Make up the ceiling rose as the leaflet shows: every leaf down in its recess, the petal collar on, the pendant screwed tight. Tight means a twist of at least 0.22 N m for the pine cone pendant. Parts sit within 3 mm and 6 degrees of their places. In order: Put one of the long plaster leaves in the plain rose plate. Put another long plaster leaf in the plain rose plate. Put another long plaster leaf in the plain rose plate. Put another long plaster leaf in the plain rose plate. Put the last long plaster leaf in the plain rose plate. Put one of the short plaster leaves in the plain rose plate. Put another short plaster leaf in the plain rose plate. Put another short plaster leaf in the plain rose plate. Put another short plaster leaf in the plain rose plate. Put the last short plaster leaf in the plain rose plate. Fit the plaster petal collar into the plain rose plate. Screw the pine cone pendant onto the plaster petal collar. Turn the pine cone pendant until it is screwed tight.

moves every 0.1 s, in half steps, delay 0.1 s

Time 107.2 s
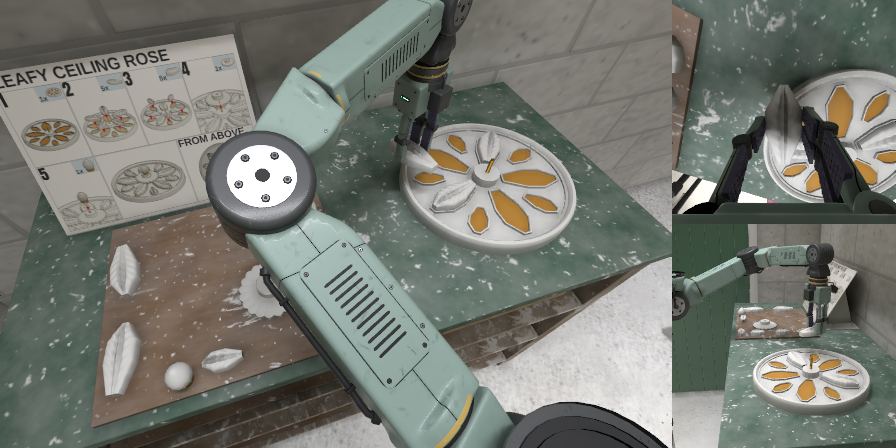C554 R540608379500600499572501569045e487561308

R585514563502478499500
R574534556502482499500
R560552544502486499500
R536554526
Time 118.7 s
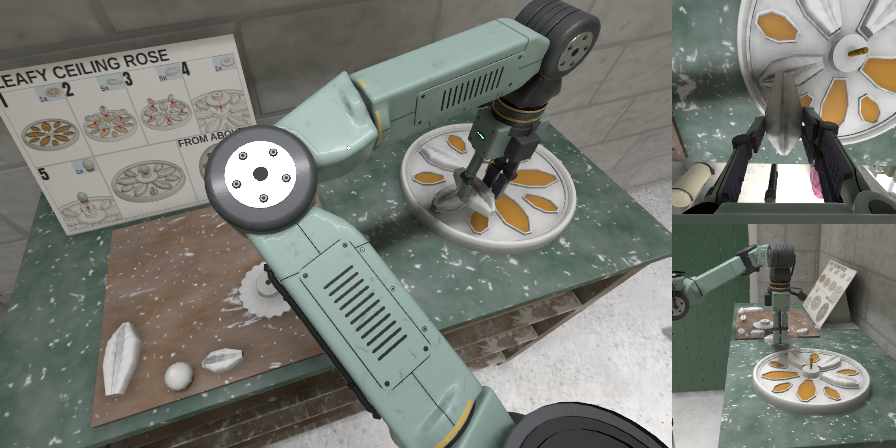C554 R567608349500600500596500529045e490558308

R591536515
R571552513
R542554508499502498500
R518544505
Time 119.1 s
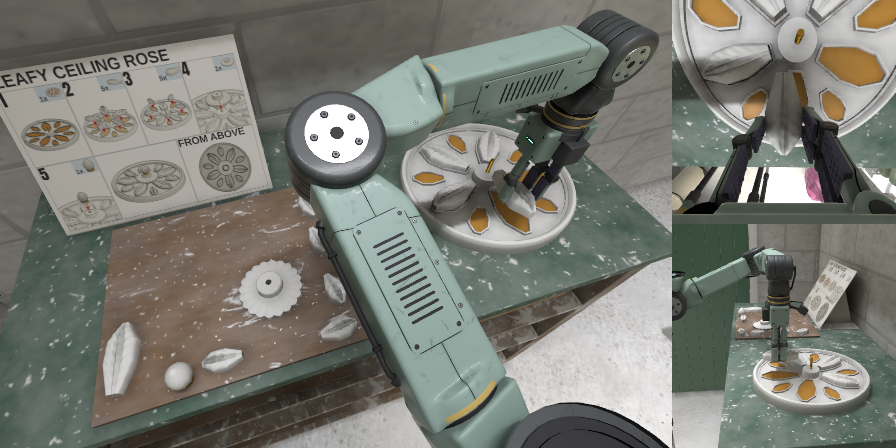C554 R583615351499600500596501528045e500559316

R503524501
R500508500
hold
hold
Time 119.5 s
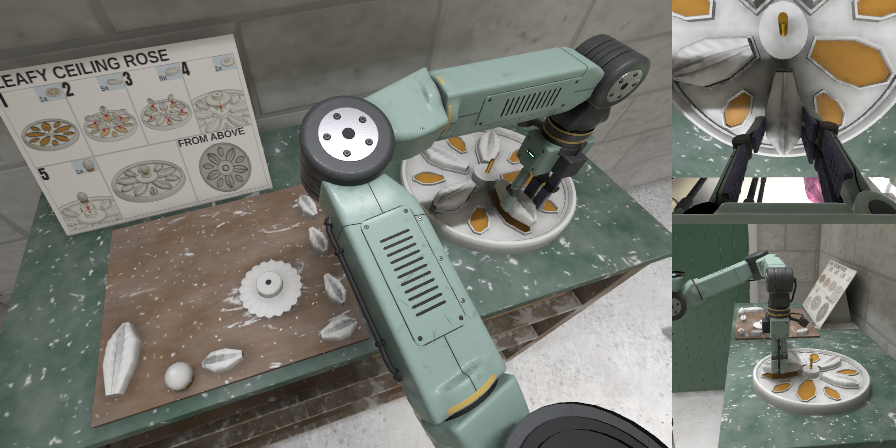C554 R585621352500600500596500528045e502562318

R498512501
R498522501
R500524500
R500516500
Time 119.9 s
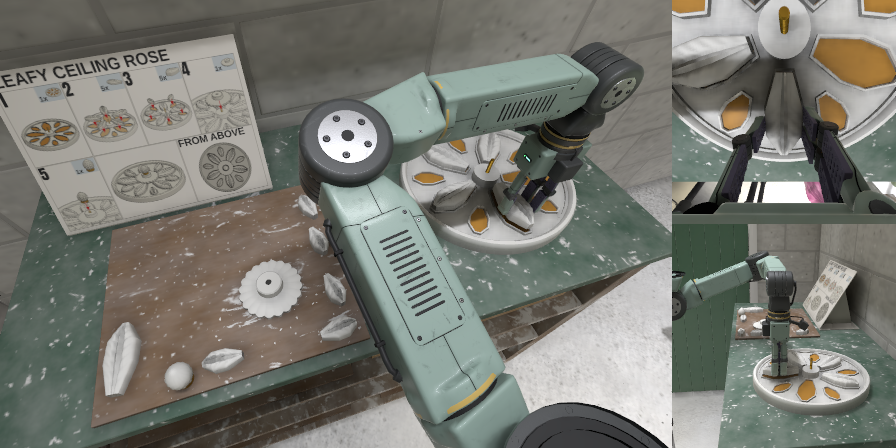C554 R585625352500600500596500528045e501563318

R499512498
R499510498
R500506500
hold
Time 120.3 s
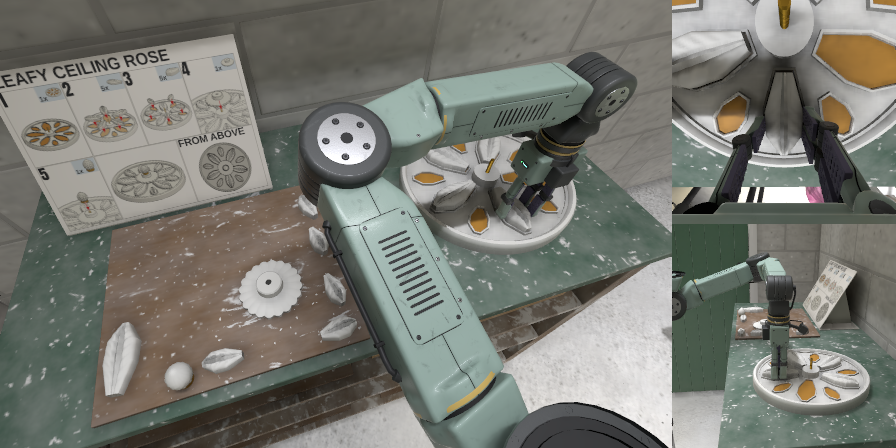C554 R585626352500600500596500528045e501564319

hold
R500502500500500500517
hold
R500502500
hold
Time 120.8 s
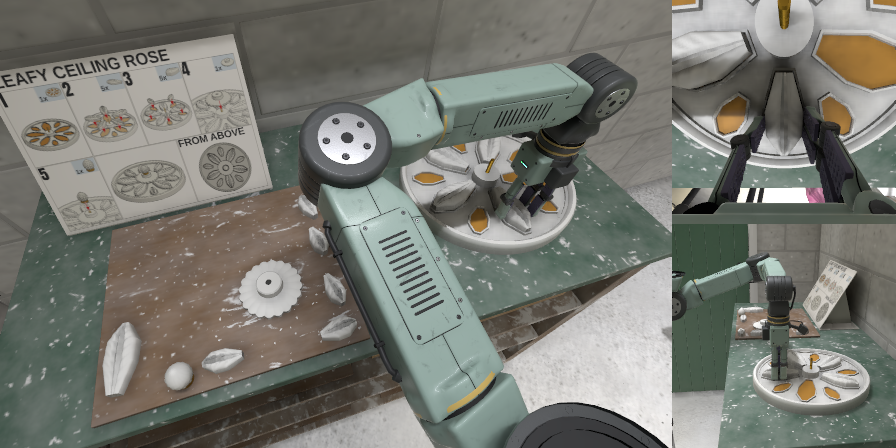C554 R585627352500600500596500528055e501564319

hold
hold
R500488500
R500466500
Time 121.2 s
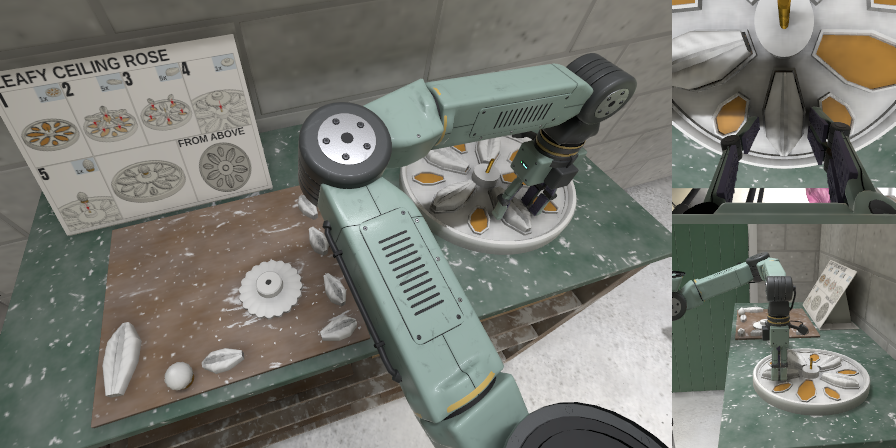C554 R585627352500600500596500528062e501564319

R488440495
R469422487e473490481
R441424479e450508474
R417448470e430510459
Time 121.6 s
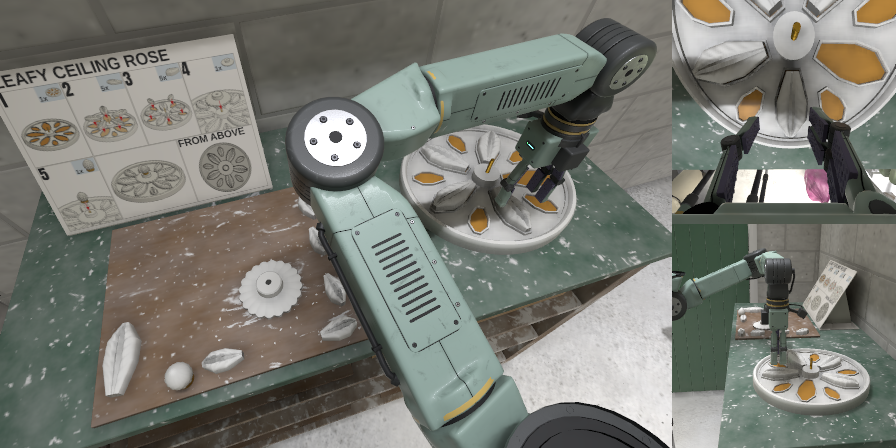C554 R581613350500600500596500528062e499561316

R401474464500502500500e417508442
R395490460
R392498459498502501500e416502420
R391500459e422502413
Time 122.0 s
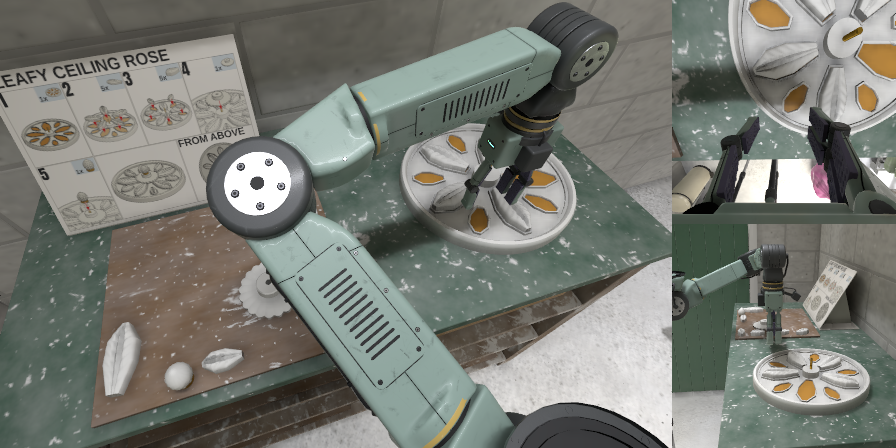C554 R561608343500600501596499527062e483563305

R392502459498502501500
R395502460
R393502460499502503500
R392500459499502503500e446518402
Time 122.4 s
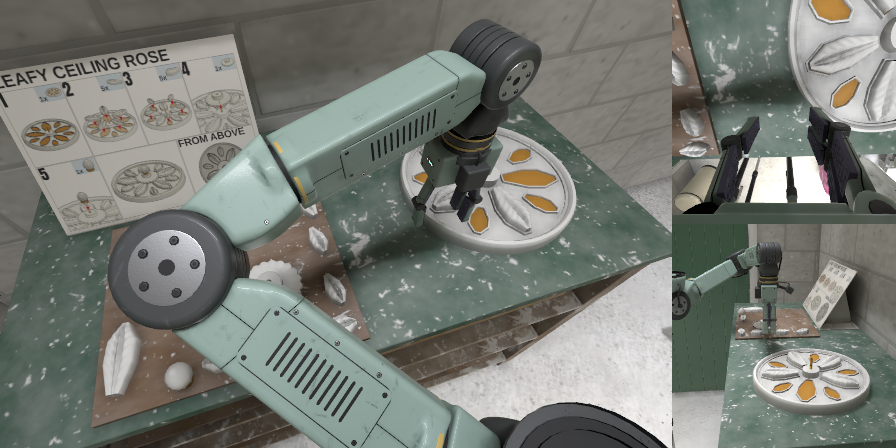C554 R536608333500600501597499525062e464567282

R392500459498504501500e456498388
R393500460e467488383
R391502461e473500387
R393502460e483496388
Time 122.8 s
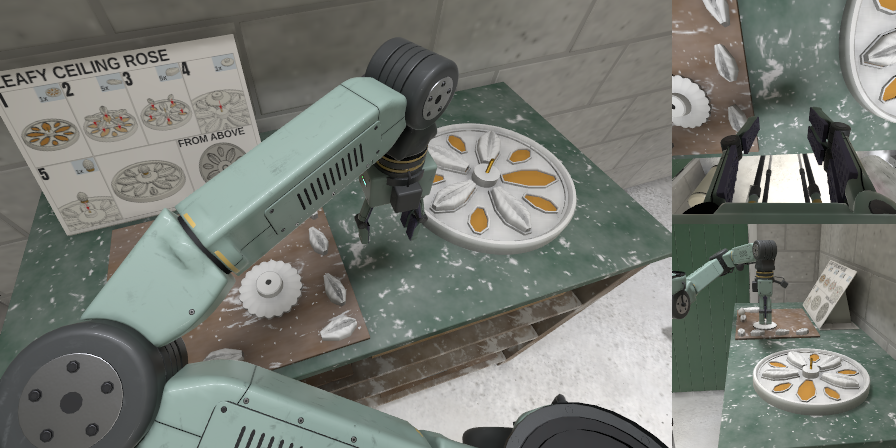C554 R516608326501600500597499524062e457567264

R393500460499502503500e490500394
R395500460e500492399
R396500462500502500500e505494404
R396500462500502500500
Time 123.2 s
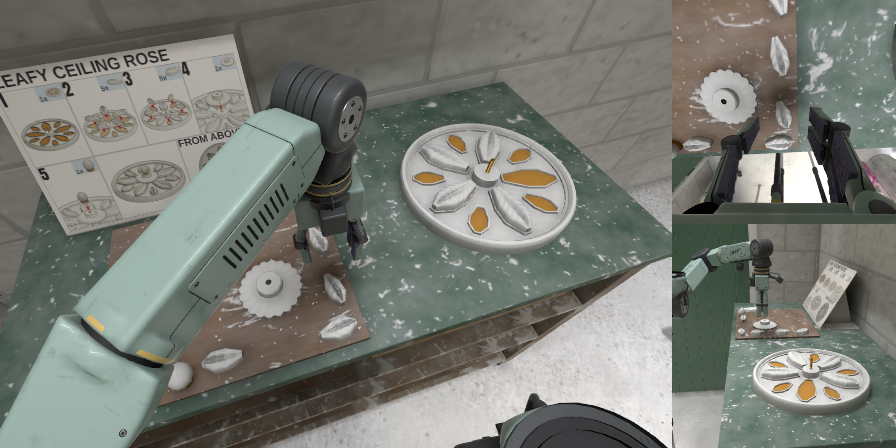C554 R491608317501600500597499522062e455566236

R396500462e509504424
R393500460499502503500e517490428
R395498460e515496441
R395498460501502502500e511508450
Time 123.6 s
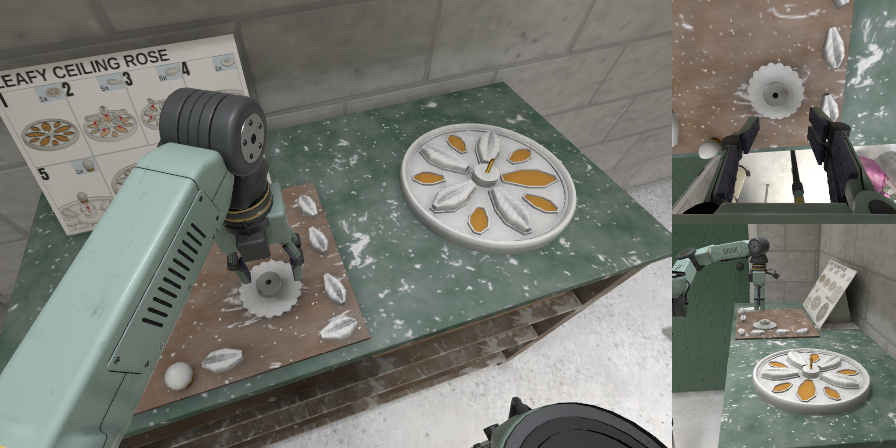C554 R472608309500600500598500521062e456567224

R395500460e516492453
R396502462499502503500e516488464
R393500460499502503500e511498474
R393500460
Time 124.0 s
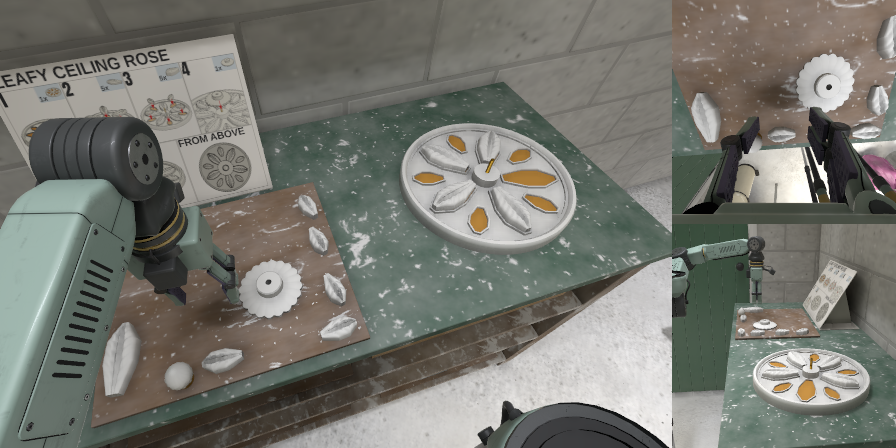C554 R447608300500600500598500519062e460567213

R393502460501502502500
R398504463
R400512462e501498497
R405526465498502501500e503490501
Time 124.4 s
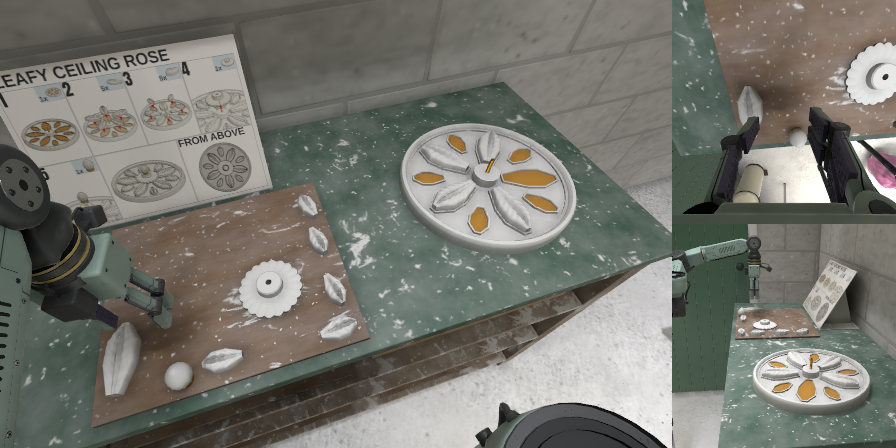C554 R428609293500600500598500518062e460569211

R427536475e499500503
R458540488
R484532497
R496516501
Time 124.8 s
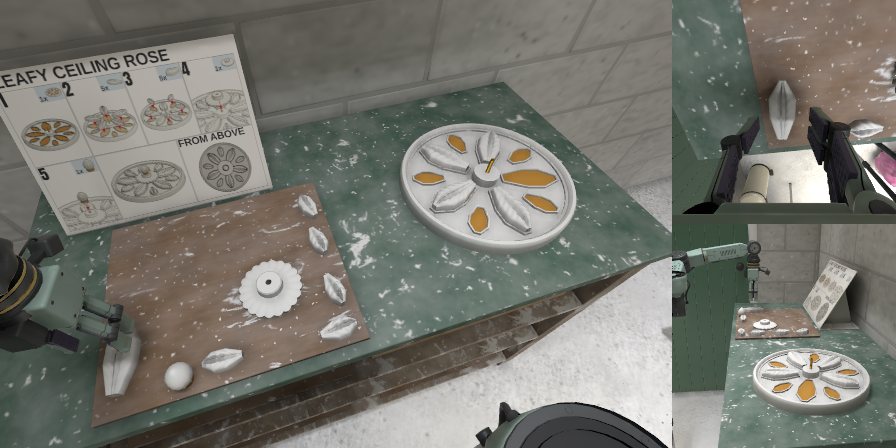C554 R415616288501600500598499517062e459570211

R500504500501500502500
hold
hold
R501516502
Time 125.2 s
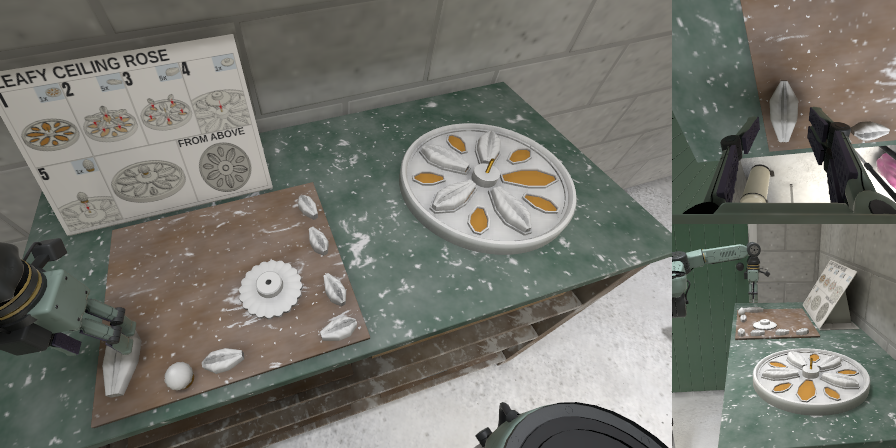C554 R415617288500600500598500517062e459571211

R501536502
R501548502
R501546502
R500538500
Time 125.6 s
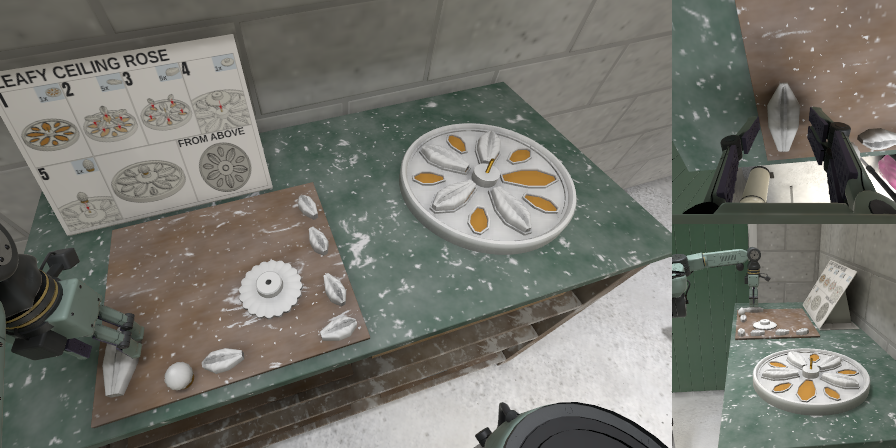C554 R415625288500600500598500517062e459575210

R500528500
R500514500
hold
hold
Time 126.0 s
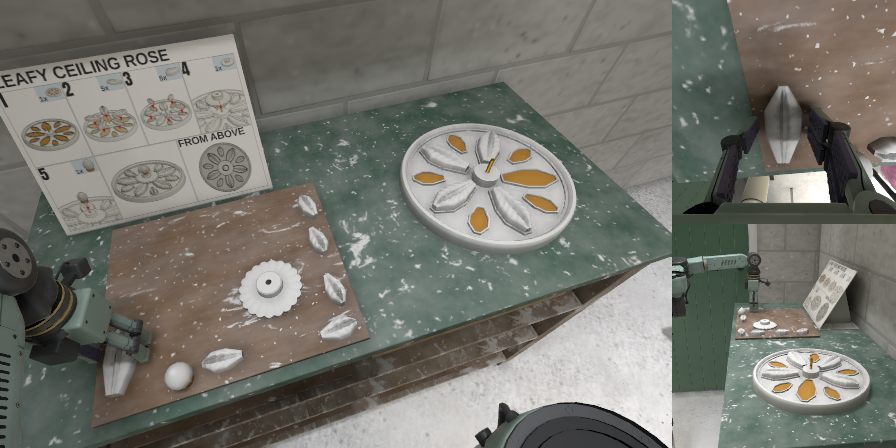C554 R415629288500600500598500517062e458576210

hold
R500500500500500500460
R500500500500500500460
R500500500500500500460
R500500500500500500460
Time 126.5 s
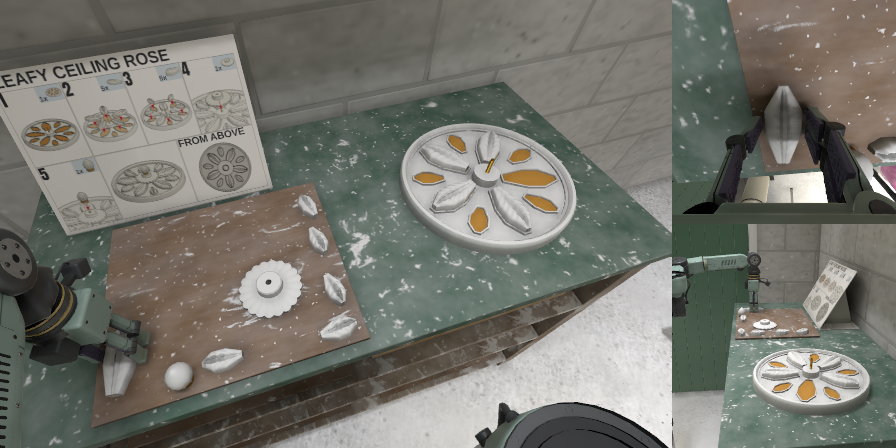C554 R415629288500600500598500517047e458576210

R500500500500500500460
R500500500500500500490
R500500500500500500490
R500500500500500500490
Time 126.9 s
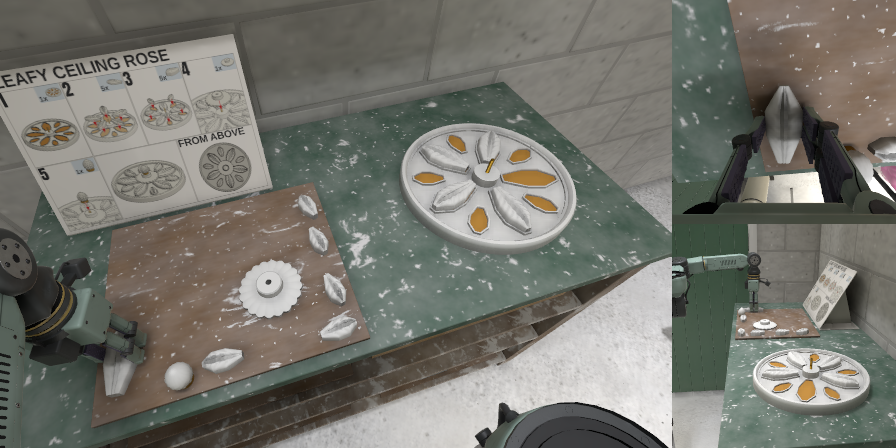C554 R415629288500600500598500517045e458576209

R500488500
R500464500
R508436506500502500500
R525412513500504500500
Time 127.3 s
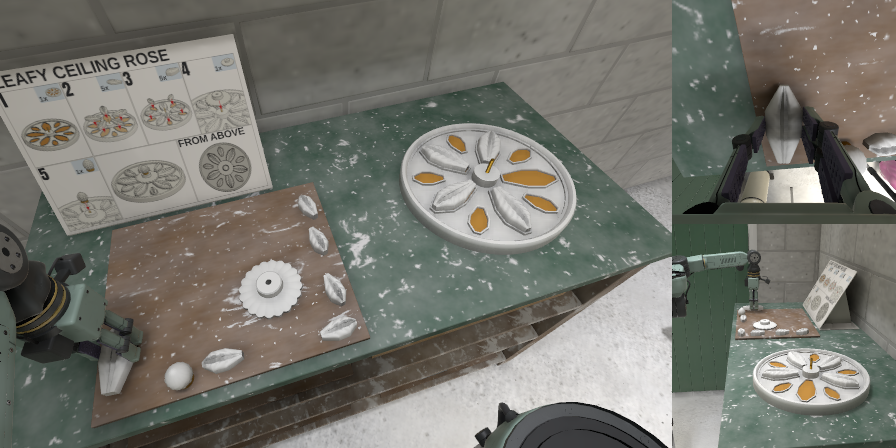C554 R415625288500600500598500517045e459575210

R552414524500510500500
R578434534500520500500
R594464544499526498500
R604484549499528498500
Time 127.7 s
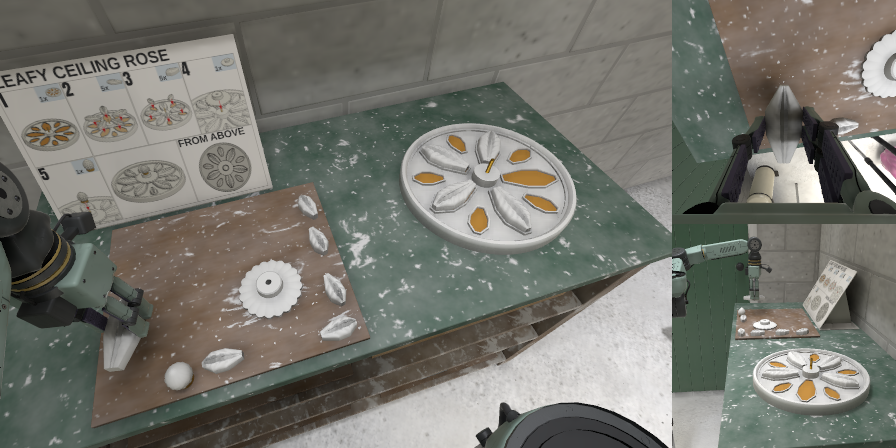C554 R429608295499600500600501505045e460566212

R606496550499530498500
R606500548499530498500
R608502550501530497500
R606502548502528499500
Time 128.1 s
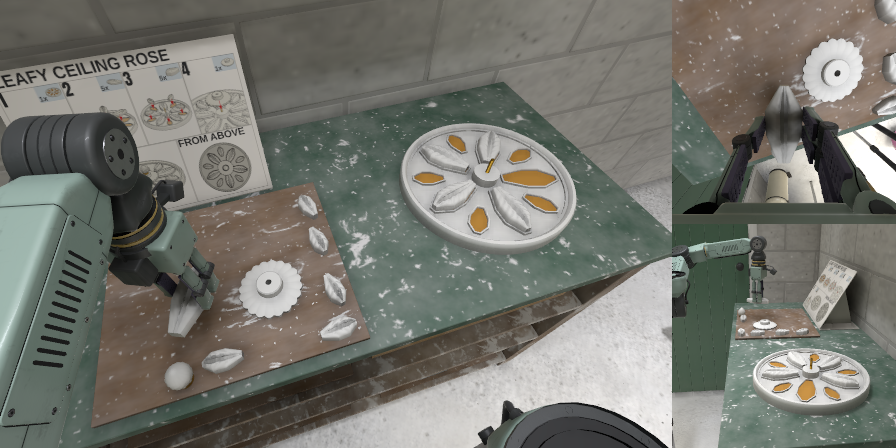C554 R452608305499600500599501484045e459564217

R606500550500528500500
R609500552499530498500
R609500552499530498500
R604500549501530497500
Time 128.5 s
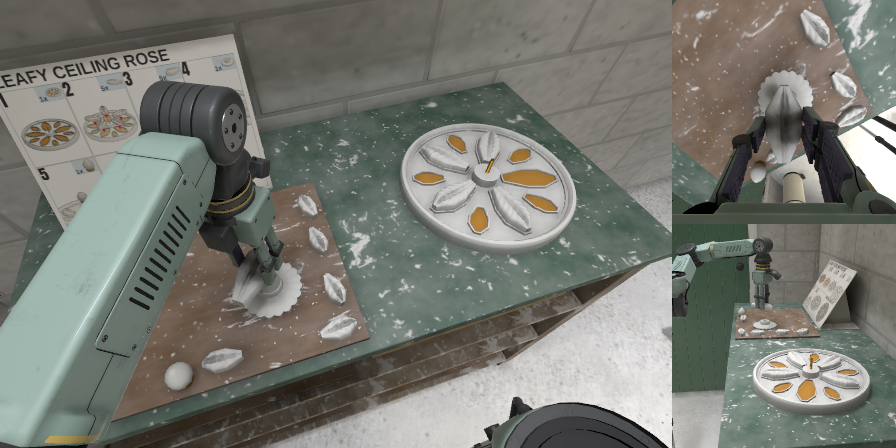C554 R474608316499600500593501463045e457561228

R603500547501528497500
R606500548499528498500
R606500550500530500500
R606500550500530500500
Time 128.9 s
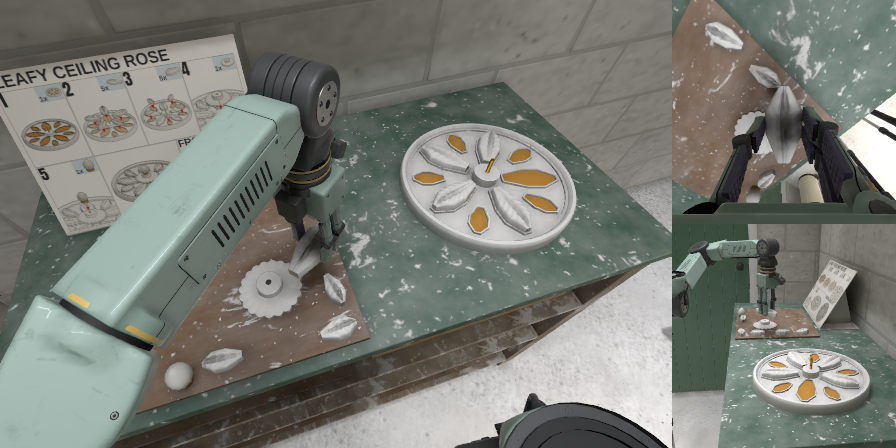C554 R496608326499600500583500444045e457558245

R606500548502528499500e509506600
R604500549501528497500e510522610
R606500550501530497500e521514611
R606500548500530500500
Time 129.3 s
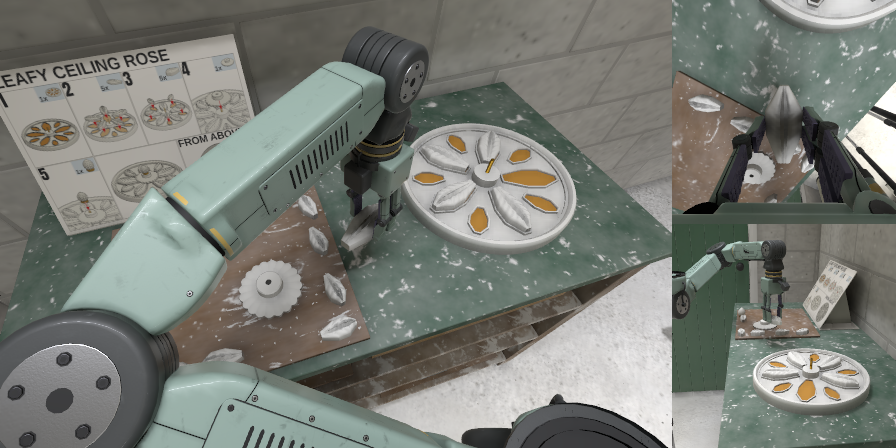C554 R518608336500600500570500428045e461560268

R606500548500528500500
R604500549502528499500
R606500550502530499500
R606500548502530499500
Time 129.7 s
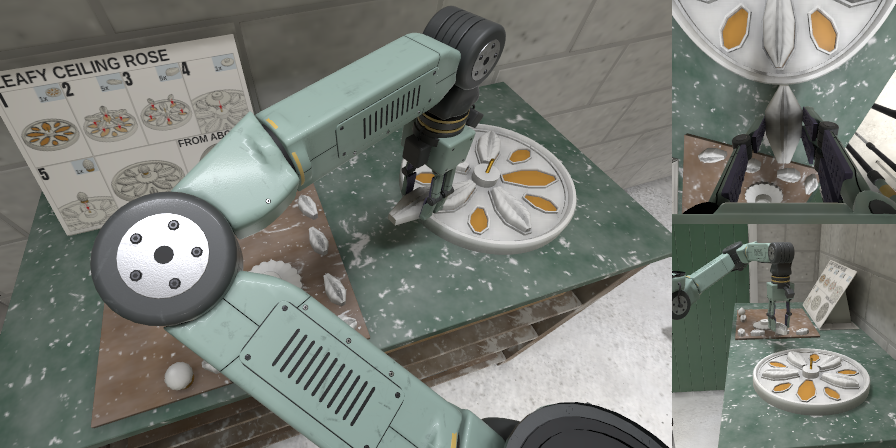C554 R537608345499600500555500417045e468558284

R606498548501530497500
R606498550501530497500
R606500550502528499500
R608500550502528499500
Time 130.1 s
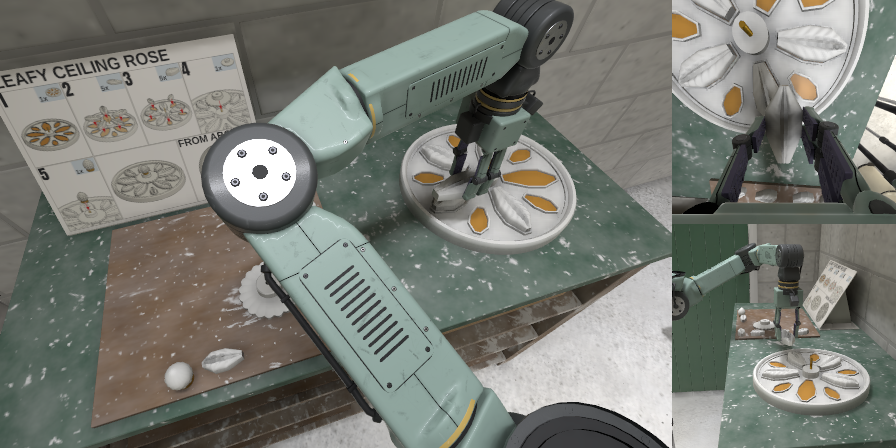C554 R560608355500600499536499407045e483558303

R606500550502530499500
R604500551502530499500
R604502551502530499500
R604506549502528499500
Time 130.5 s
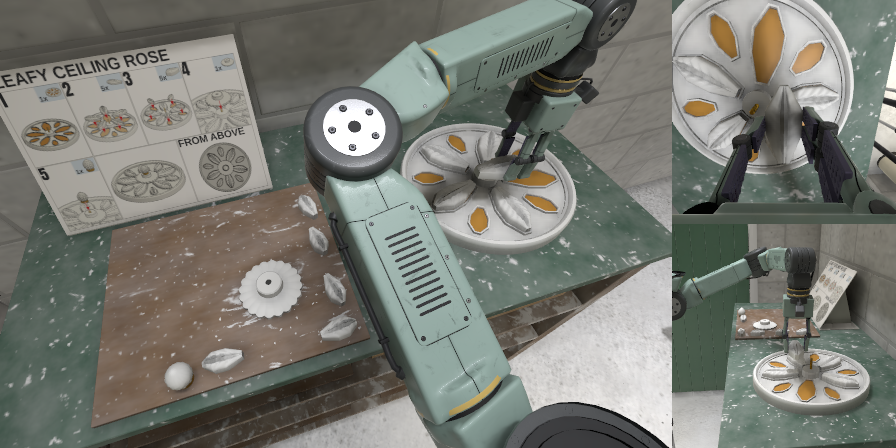C554 R585608367499600499513499401045e508560320

R599522546502526499500
R582546541502522499500
R558556530502514499500
R528552516502506499500
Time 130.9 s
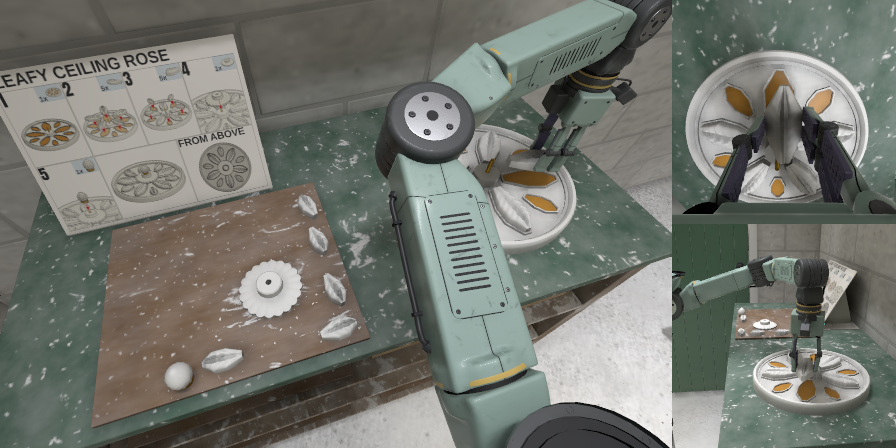C554 R602616375499600499498499400045e527565328

R509536508
hold
hold
hold
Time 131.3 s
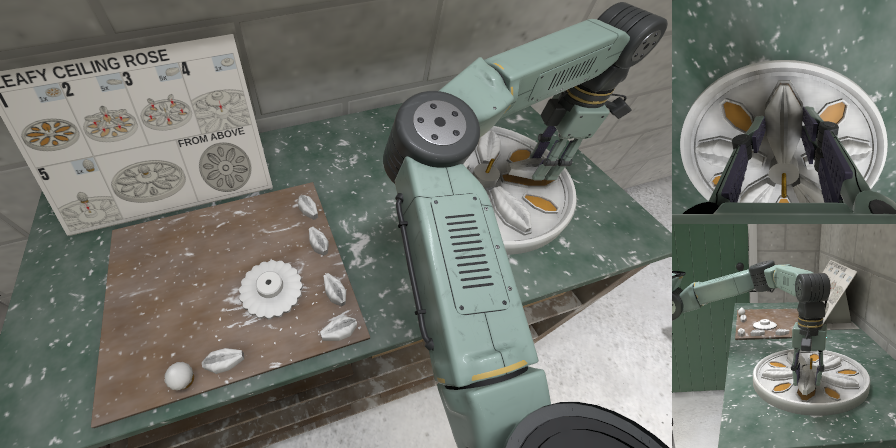C554 R604621376499600500497500400045e527568328

hold
R500512500
R500522500
R498524501
R498518501
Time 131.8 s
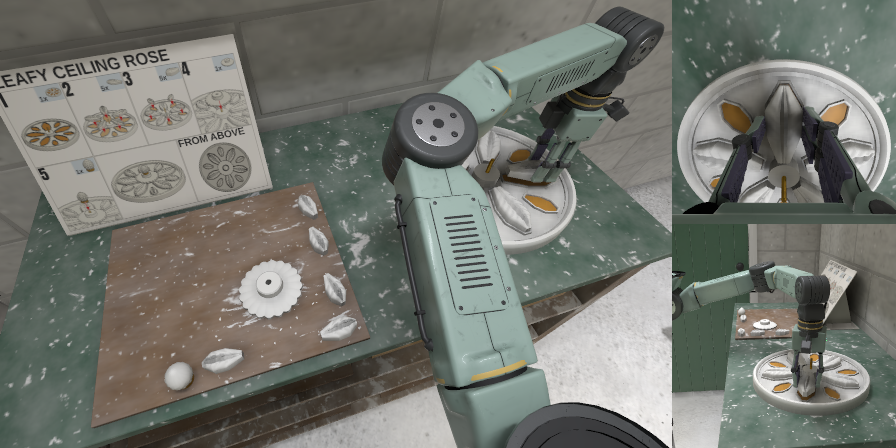C554 R604623375499600500497500400045e527569329

R499514498
R500510500
R500506500
hold
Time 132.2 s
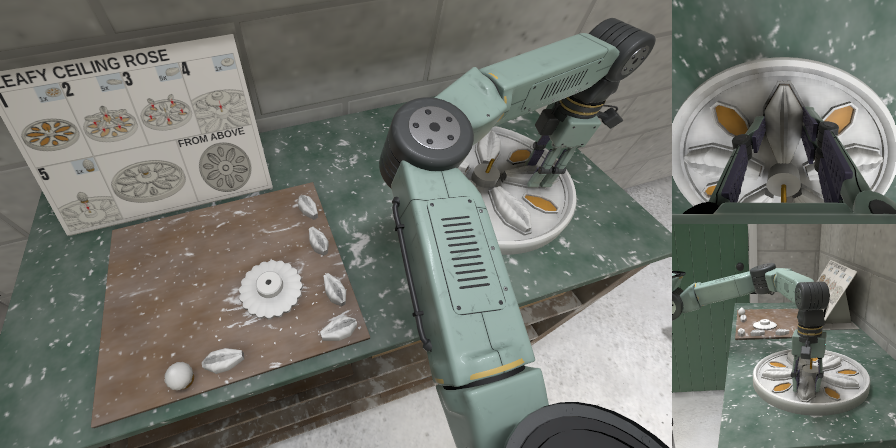C554 R603626376500600500497500400045e526570329

R500502500500500500500
hold
R500502500500500500517
hold
hold
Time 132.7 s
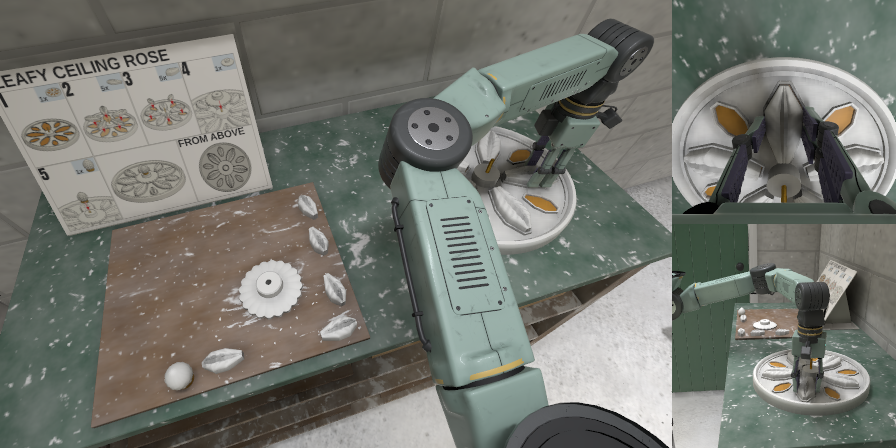C554 R603627376500600500497500400048e526570329

hold
hold
hold
R500496500
R500476500
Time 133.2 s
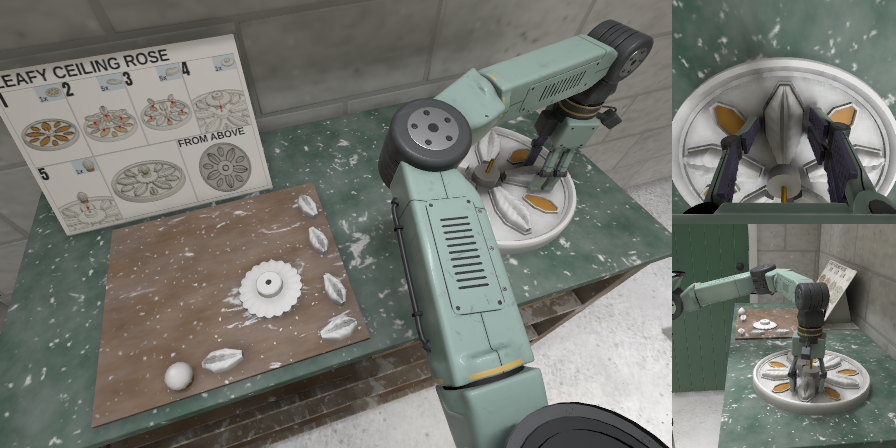C554 R603627376500600500497500400062e526570329

R497452497
R481430487500504500500
R459422475500508500500
R431434461500516500500
